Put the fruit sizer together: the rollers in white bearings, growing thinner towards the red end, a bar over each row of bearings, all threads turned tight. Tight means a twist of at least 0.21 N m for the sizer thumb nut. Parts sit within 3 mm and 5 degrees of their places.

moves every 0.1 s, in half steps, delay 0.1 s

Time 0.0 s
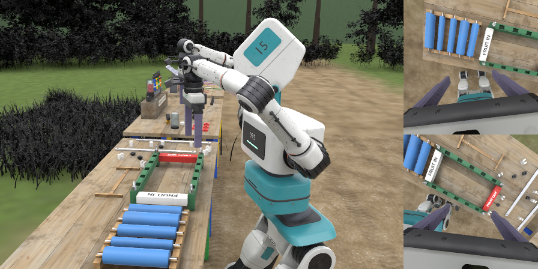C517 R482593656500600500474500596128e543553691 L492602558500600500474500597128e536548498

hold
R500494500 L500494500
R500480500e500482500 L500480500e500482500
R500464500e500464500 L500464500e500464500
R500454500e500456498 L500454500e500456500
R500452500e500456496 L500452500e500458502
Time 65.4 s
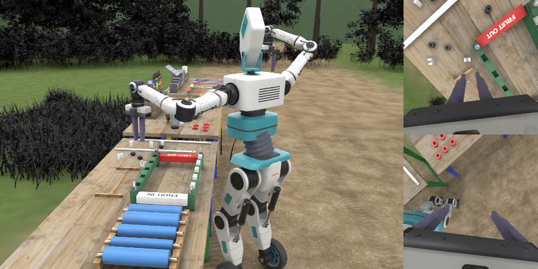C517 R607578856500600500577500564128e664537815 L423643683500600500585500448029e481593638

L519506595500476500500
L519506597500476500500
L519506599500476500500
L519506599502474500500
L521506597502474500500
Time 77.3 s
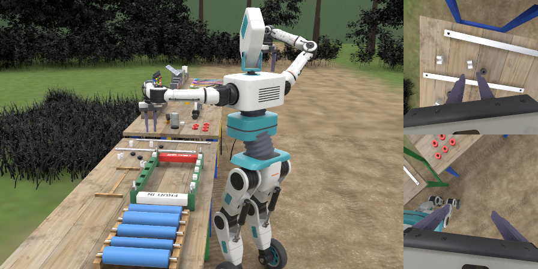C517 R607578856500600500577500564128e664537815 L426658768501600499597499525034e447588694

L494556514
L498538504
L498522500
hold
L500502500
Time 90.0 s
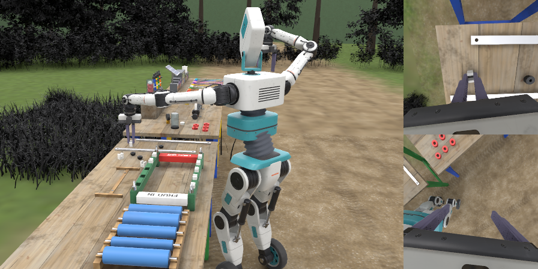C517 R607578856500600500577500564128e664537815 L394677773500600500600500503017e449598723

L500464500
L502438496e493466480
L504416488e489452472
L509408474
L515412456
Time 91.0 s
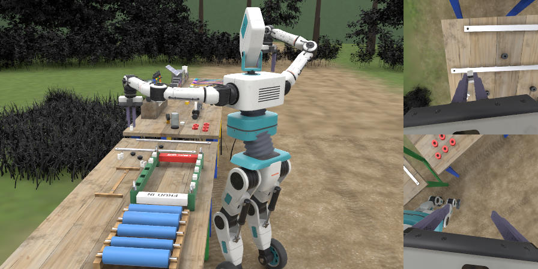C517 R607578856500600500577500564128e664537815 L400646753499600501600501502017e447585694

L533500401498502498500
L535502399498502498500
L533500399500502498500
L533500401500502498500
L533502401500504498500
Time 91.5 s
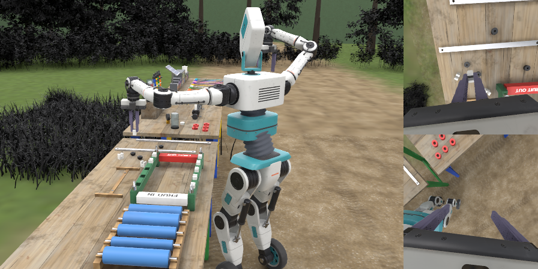C517 R607578856500600500577500564128e664537815 L409645725499600500600501499017e456587666

L533500401
L533500401498502500500
Re500498500 L533500399498502500500e562512438
L533500399500502498500e566516442
L533500401500504498500e568514448
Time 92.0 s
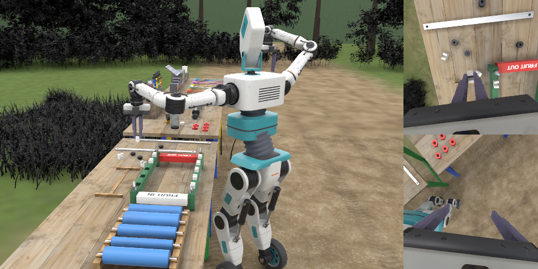C517 R607578856500600500577500564128e664537815 L419645697499600500600501497017e472589645

L531500401e569510454
L531500401498502500500e569510460
L533502401e571500464
L533502401500502500500e571486468
L533502399
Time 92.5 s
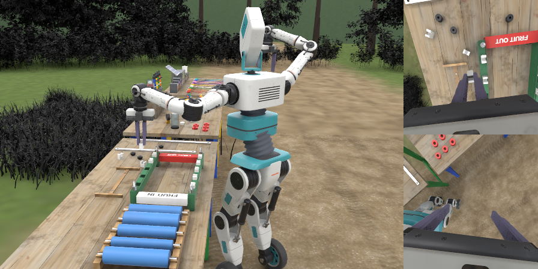C517 R607578856500600500577500564128e664537815 L428645670500600500600500494017e492592633

L531508403498502500500
L529516409498504500500
L525526421
L518534441e530514495
L511536464
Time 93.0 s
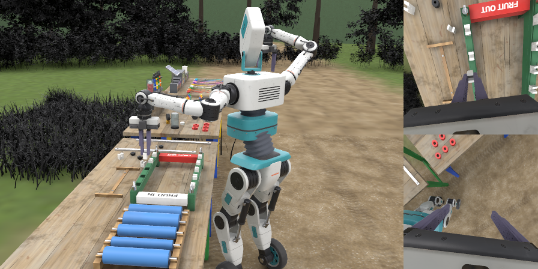C517 R607578856500600500577500564128e664537815 L436648646500600500600500492017e509590627

L505530484
L502518494
hold
L500502500
hold
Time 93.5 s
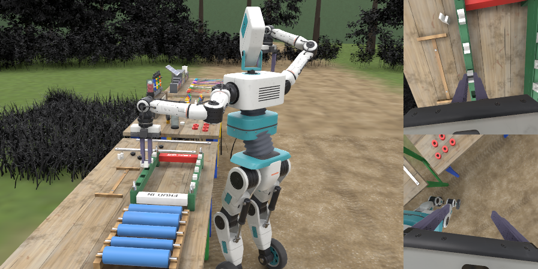C517 R607578856500600500577500564128e664537815 L438655639500600500600500492017e512593627

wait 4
L500502500
L500508500
L500510500500502500500
L500510500
L500512500
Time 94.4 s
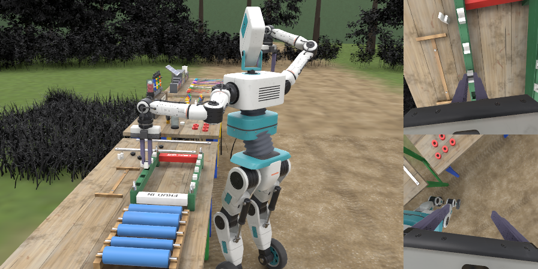C517 R607578856500600500577500564128e664537815 L438657639500600500600500491017e512593627

L500512500
L500510500
L500510500
L500512500
L500512500
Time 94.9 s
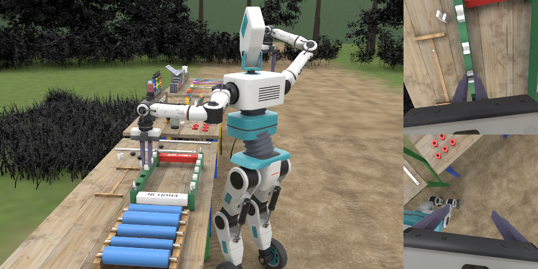C517 R607578856500600500577500564128e664537815 L438660639500600500600500491017e512594627

L500510500
L500506500
hold
L500502500
hold
L500502500500500500512
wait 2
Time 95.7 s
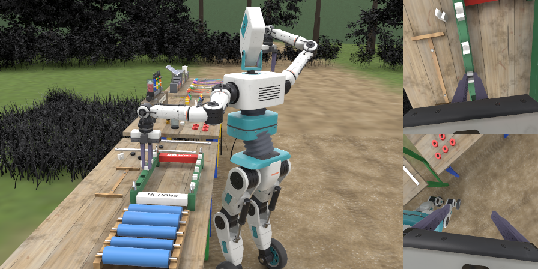C517 R607578856500600500577500564128e664537815 L438662639500600500600500491017e512594627

hold
hold
hold
hold
L498482504
L492458512500502500505
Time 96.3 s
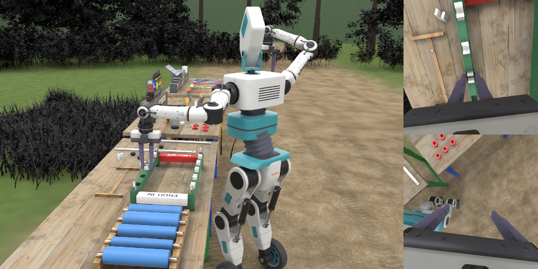C517 R607578856500600500577500564128e664537815 L438662639500600500600500491029e512594627

L477448535500508500500e466488505
L464448561500512498500e448490510
L453462580500514498500e432490516
L447478588500518500500e427496522
L445490592500518500500
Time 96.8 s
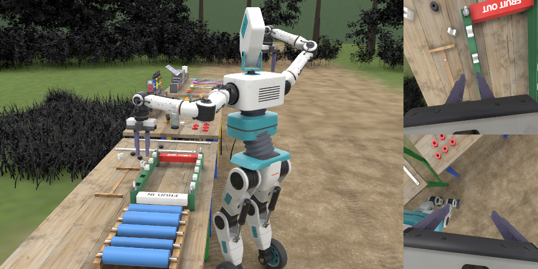C517 R607578856500600500577500564128e664537815 L432651649500600500599500485034e501591629

L443496592500518500500
L445500592500518500500
L445500592502518500500
L445500592502518502500
L445500592500518502500
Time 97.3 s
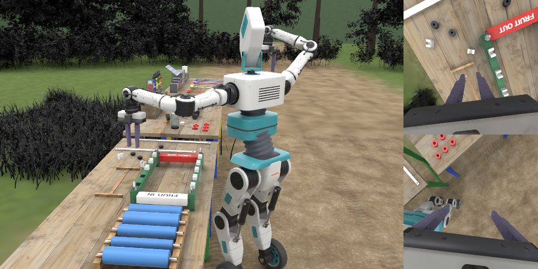C517 R607578856500600500577500564128e664537815 L415649677501600500594499466034e479589640

L443502592500518502500
L443502592500518502500
L445510590500518502500
L447522588500518500500
L452542578500516500500
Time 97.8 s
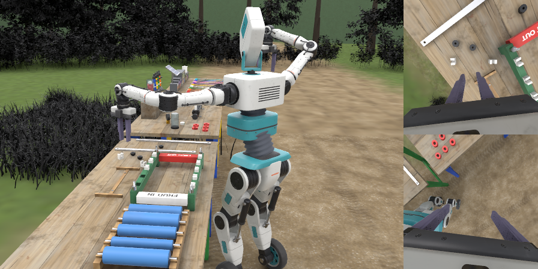C517 R607578856500600500577500564128e664537815 L399650703500600500587500450034e460588659

L460560565500512502500
L473566543502508502500e479508543
L485562523502506502500e489504524
L492548508
L498532504500500502500
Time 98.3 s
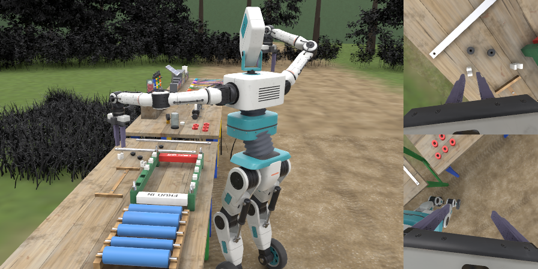C517 R607578856500600500577500564128e664537815 L390665718501600500581499441034e451590676

L500518498
L500506498
hold
hold
L500518500500498500500
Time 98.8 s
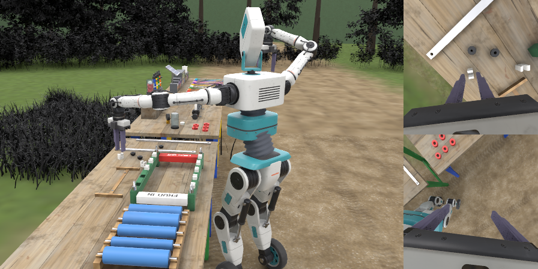C517 R607578856500600500577500564128e664537815 L390669718500600500581500441034e451591676

L500536498500494500500
L500536498
L500524500
L500512502
hold
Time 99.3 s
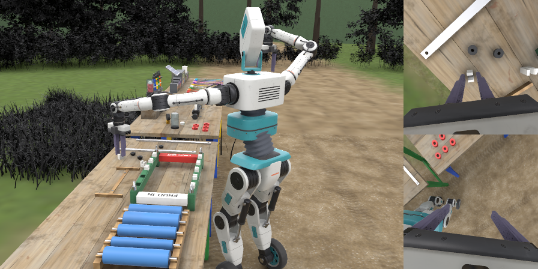C517 R607578856500600500577500564128e664537815 L390676718500600500582500443034e451593677

hold
L500498498500500500466
hold
L500500500
hold
hold
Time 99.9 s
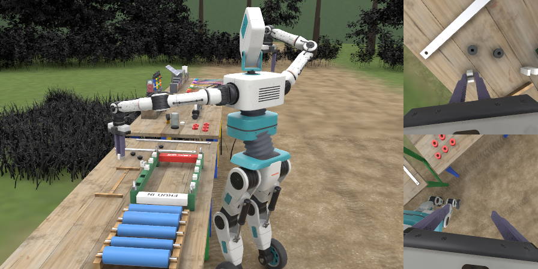C517 R607578856500600500577500564128e664537815 L390677718500600500582500443018e451593677

hold
L500496500
L500476500
L500450498
L504424492500498500500
L509406482
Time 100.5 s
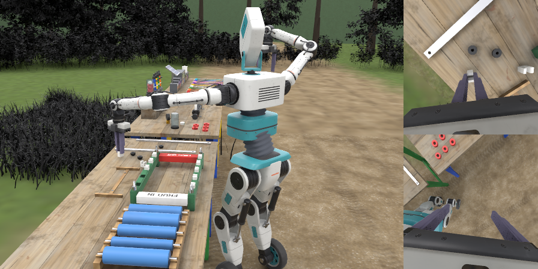C517 R607578856500600500577500564128e664537815 L390671718500600500582500443017e451591676

L519406463500494500500
L526418445500492500500
L534438427500490498500
L539458413500486498500
L543478405500486498500
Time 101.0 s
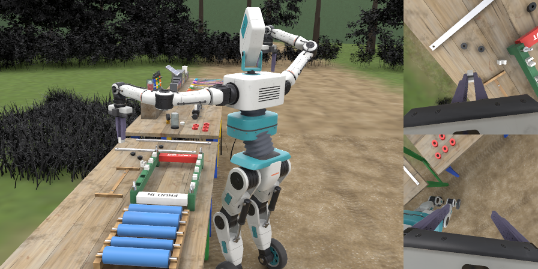C517 R607578856500600500577500564128e664537815 L394649708499600500585501447017e457587663

L545492403500486498500
Re500500500 L547500402500486498500e560510436
L545500403500486498500e562514442
L545500403500486498500e564512448
L545500403498484498500e565510454
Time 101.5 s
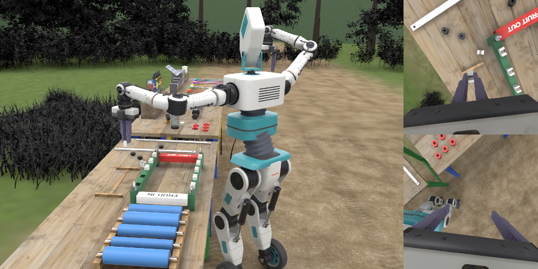C517 R607578856500600500577500564128e664537815 L408645679500600501592501461017e474589644

L545500403498484500500
L545500401498486500500
L545500401500486498500
L545502403500486498500
L545504403500486500500e563484474
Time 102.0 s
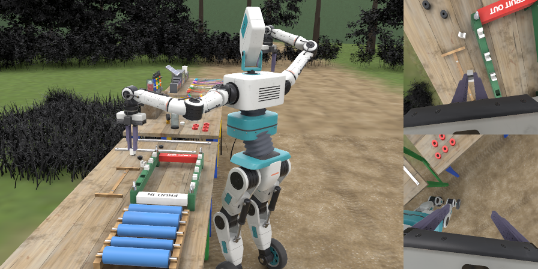C517 R607578856500600500577500564128e664537815 L420645651500600500597500475017e492591632

L545504403498486500500e561484480
L543508407498486500500e550498486
L539520413500486500500
L532532429500488500500
L522536451498492500500
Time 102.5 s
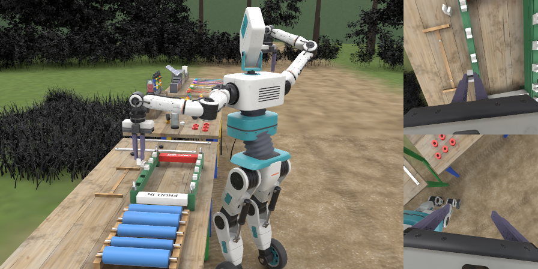C517 R607578856500600500577500564128e664537815 L433648625500600501599500488017e507590627

L511532474
L504526490
L502514498
L500504500
hold
